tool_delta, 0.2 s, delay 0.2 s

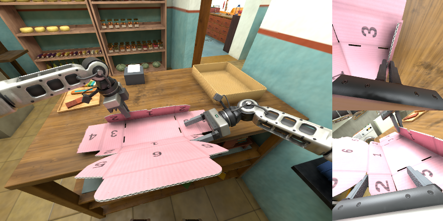R 90 374 283, -91 40 -15, -4 25 97, 103. L -163 366 373, 23 97 7, -15 -4 99, 9. Base. Head 0 43. Camera 426, 0 68 73, 100 0 0

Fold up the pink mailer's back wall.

R497503522496500505498 L493493502505498501492 B500500500 E499500
